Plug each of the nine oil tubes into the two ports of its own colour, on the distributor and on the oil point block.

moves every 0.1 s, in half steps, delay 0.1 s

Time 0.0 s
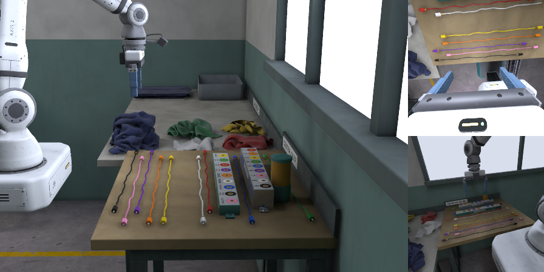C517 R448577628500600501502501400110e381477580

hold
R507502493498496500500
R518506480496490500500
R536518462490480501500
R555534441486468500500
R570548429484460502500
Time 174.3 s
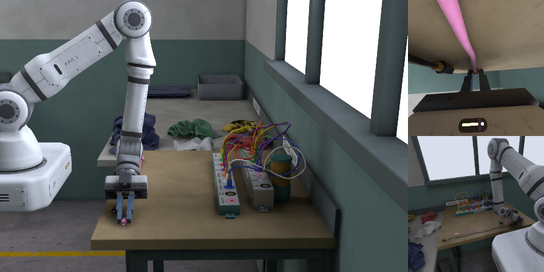C517 R448644540503553415600500504013e452520591

R512466497502508502500
R528462497506522505500
R547462497512534505500
R562464499525542507500
R570466500536544504500
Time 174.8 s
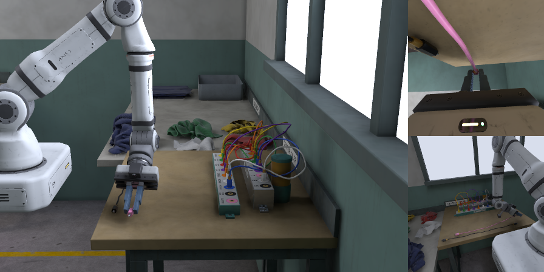C517 R455636540489557419599503488013e447511585

R583470499544540501500
R595472500553534496500
R606476503559526490500
R610480506560516484500
R603488515562508483500
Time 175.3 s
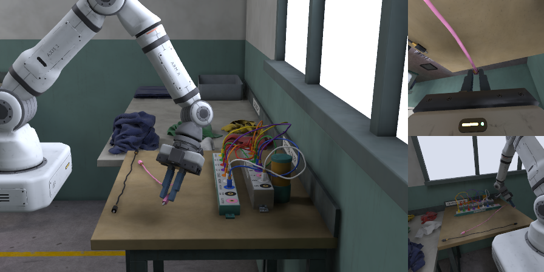C517 R479628540467585460590515459013e442505568

R594496526562500481500
R583504537561494478500
R572508544561490474500
R565512549558488470500
R561514551554488468500
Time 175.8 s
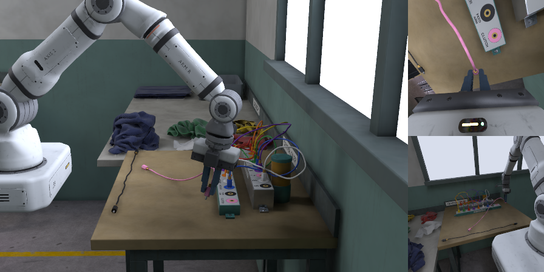C517 R504626548485598514594519470013e444510556

R553514548546490469500
R544514541537492472500
R527516531524494480500
R514518522513498489500
R504514515507500495500
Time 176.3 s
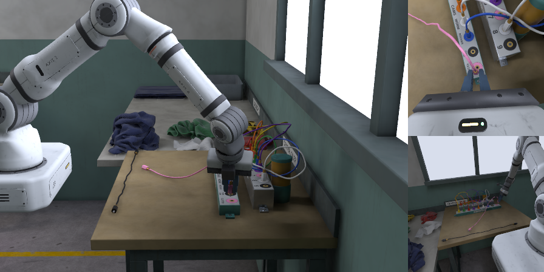C517 R519629558507587549598501483013e448516550

hold
hold
hold
hold
hold
R500502504502498500500
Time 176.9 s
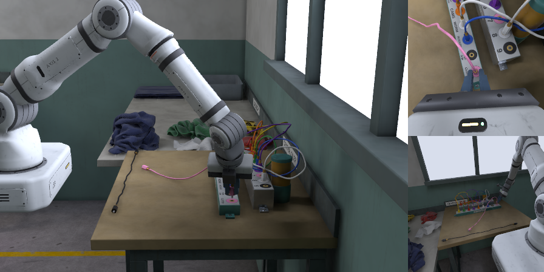C517 R519631560509585551598500483013e449518550

R499506506
R499508506
R500506504500500502500
R500506502
R500510500
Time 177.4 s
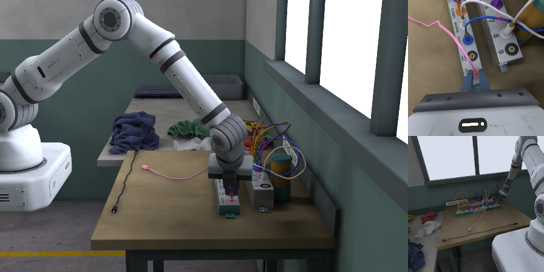C517 R519632561508585552599500483013e450519550

R498518498
R498524498498500500500
R498532498494500501500
R498538498492500503500
R498536498
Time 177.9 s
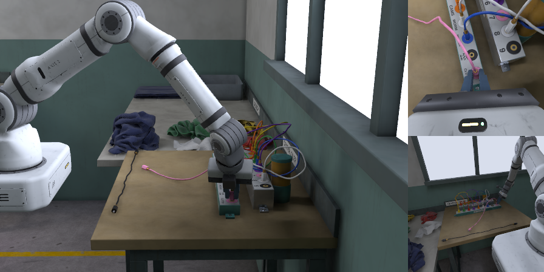C517 R519635561509585552599500484013e451521550

R498530498
R498514498498500502500
R498500500500500502500
R498496500500500502500
R498496500500500500500
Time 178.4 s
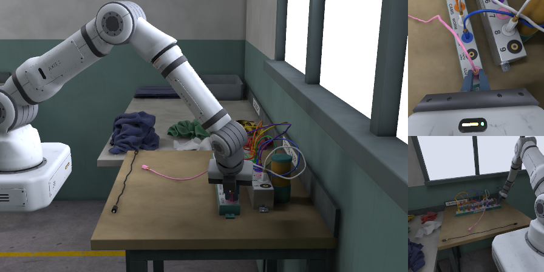C517 R519636561508585552599500484013e451521549

hold
hold
R498496500500500500510
R498496500500500500509
hold
hold
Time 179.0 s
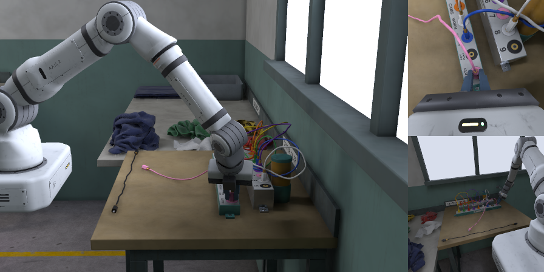C517 R519636561509585552599500483013e451520550

R498496498
R498480486
R497458474502500500500
R494440463
R490428461502502502500
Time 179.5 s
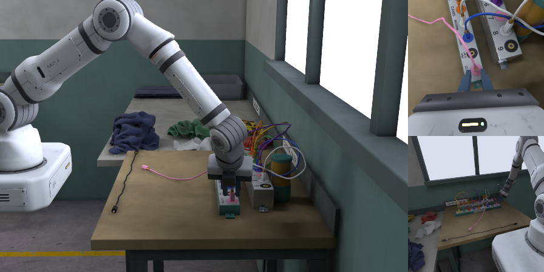C517 R519631558509585552599500483022e449518548

R479418468503508508500
R466416482506518515500
R445424510509532525500
R429436539514542534500
R421450562516548540500
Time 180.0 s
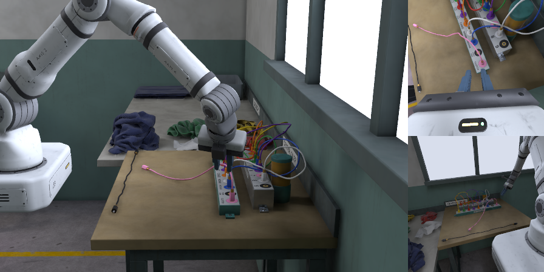C517 R513612552507583555596509474022e438506547

R420462574515550544500
R423476582515550548500
R428488589517548550500
R433500595515544552500
R439512600512540556510
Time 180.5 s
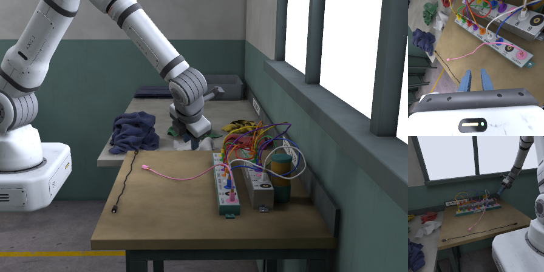C517 R490601573502576565558552438022e425493556

R444526607510536559500
R450536609508532561500
R454544608503530563500
R454548606501530562500
R455548600497530562500
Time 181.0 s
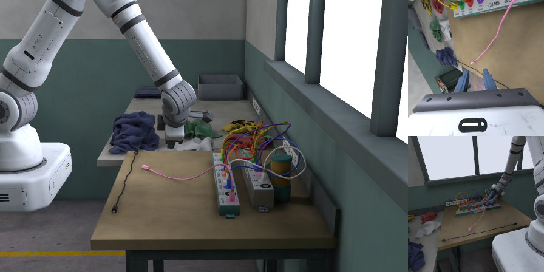C517 R475608601484568572499573431032e429494566

R454548594493528564500
R454548590489528563500
R455548586485528561500
R453546581483526561500
R453546579481526560500
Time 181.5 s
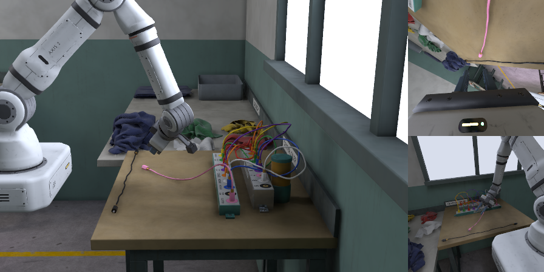C517 R463620624468560574447553434032e440504580

R458544574478524554500
R463540562479520544500
R473532545486514533500
R483524528492508521500
R493514513495504510500
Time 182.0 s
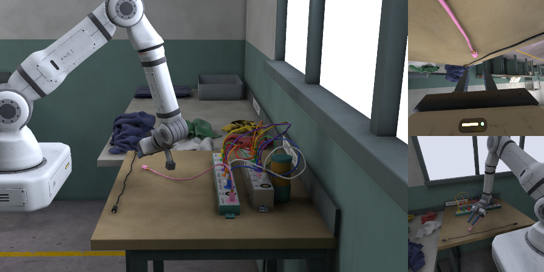C517 R451632645455553572417505444032e447514594

hold
hold
R500498498
hold
hold
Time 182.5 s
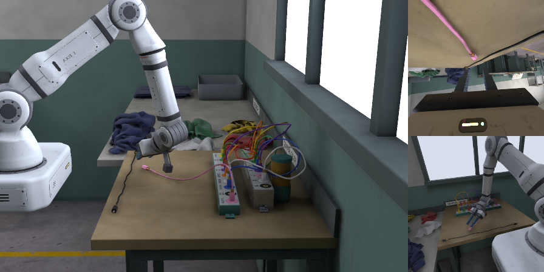C517 R451634646454553571416500446032e448516596

R504514500500508500500
R508530501502514500500
R506538499
R502534498
R500526500
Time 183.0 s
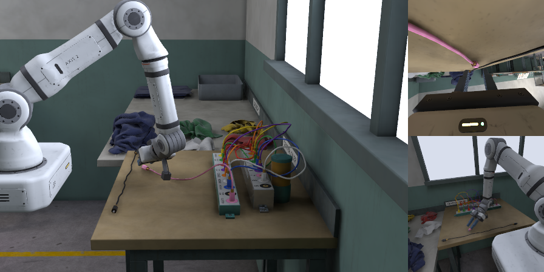C517 R452639646458552574413500451032e451520596

R500518502
R500510500
hold
hold
R498498500498500500468
hold
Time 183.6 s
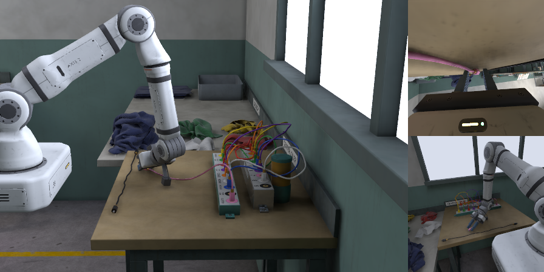C517 R452644646458552574413500451032e453524596

R500500500
hold
hold
hold
hold
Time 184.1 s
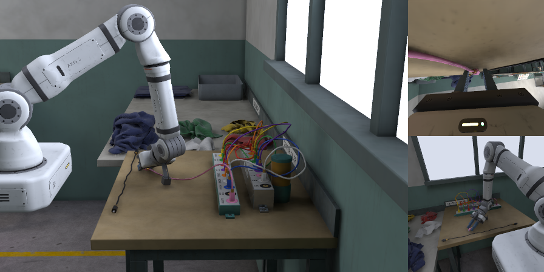C517 R452644646458553574413500451032e453523596

hold
hold
hold
hold
hold
R504482496501500494500
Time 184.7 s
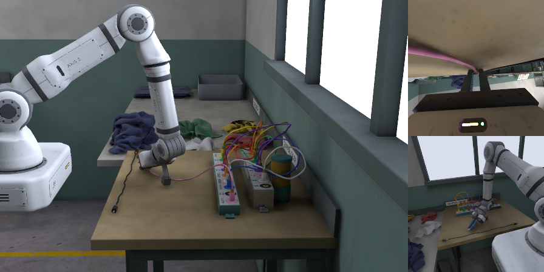C517 R452644646458553574413500451013e453523596

R513460489501498488500
R527442475503496474500
R542430462502492460500
R555420454501488450500
R560414448500486444500
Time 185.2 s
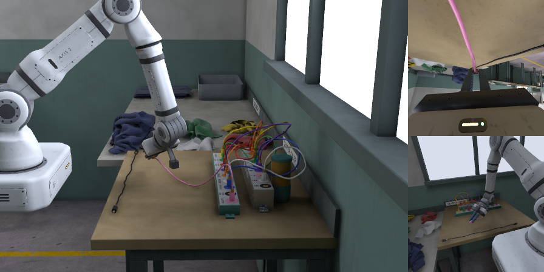C517 R459630640469561573418521447013e445511591

R564410445496486439500
R568408443495486437500
R573408441491484435500
R577408440487482434500
R581410438483482436500
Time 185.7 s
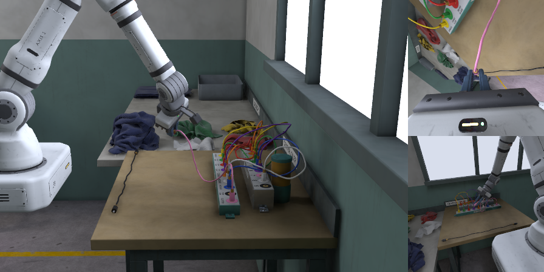C517 R478605624499574567451559435013e423491579

R587416437479482437500
R595424436476482439500
R602432434474482443500
R612446434472482447500
R618462434469482452500
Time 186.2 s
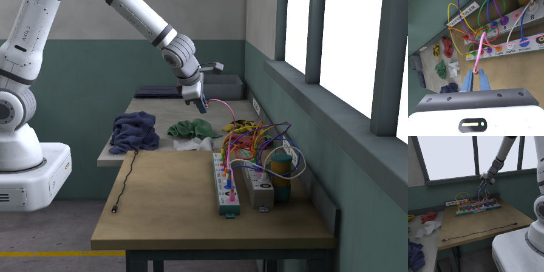C517 R503584607533578554500557418013e410484574

R623488439466482458500
R621512443464482462500
R604548453463478472500
R580582462464476482500
R551610477469476491500
